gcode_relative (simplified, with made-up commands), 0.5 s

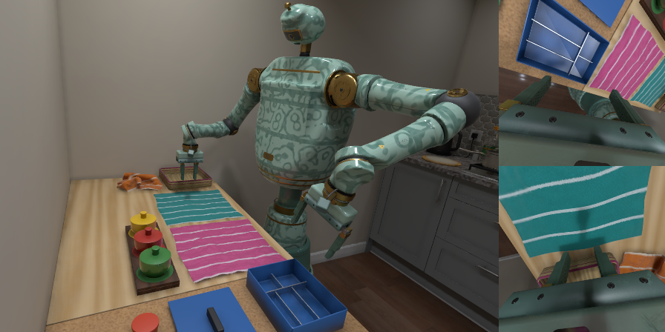R 322 -328 83, 0 0 -100, 99 -14 0, 45. L 325 422 183, 7 -31 -95, 12 -94 32, 110. Base. Camera 854 856 537, -57 -78 -28, -82 56 10

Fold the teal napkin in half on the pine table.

T2 G91 G1 X41.7 Y-140.7 Z-28.3 A-17.9 B0.0 C-4.1 S110.0
